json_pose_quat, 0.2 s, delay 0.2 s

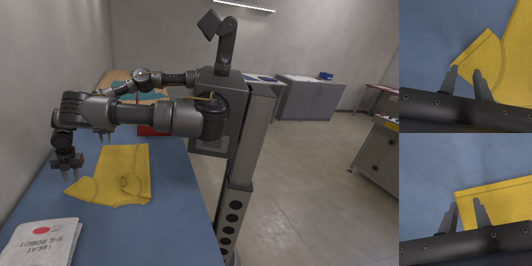R 659 -171 53, 5 -12 -99, -94 -35 0, 30. L 627 177 60, 0 0 -100, -94 -35 0, 31. Base. Camera 67 811 714, 4 -89 -46, -99 -11 12
{"right": {"position": [0.659, -0.171, 0.053], "rotation": [0.038, 0.819, -0.570, 0.055], "gripper": 0.030}, "left": {"position": [0.627, 0.177, 0.060], "rotation": [0.000, -0.820, 0.572, 0.001], "gripper": 0.031}, "base": [0.000, 0.000, 0.000]}

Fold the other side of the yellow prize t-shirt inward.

{"right": {"position": [0.662, -0.169, 0.031], "rotation": [0.030, 0.820, -0.571, 0.044]}, "left": {"position": [0.626, 0.183, 0.032], "rotation": [0.001, -0.820, 0.572, 0.000]}}
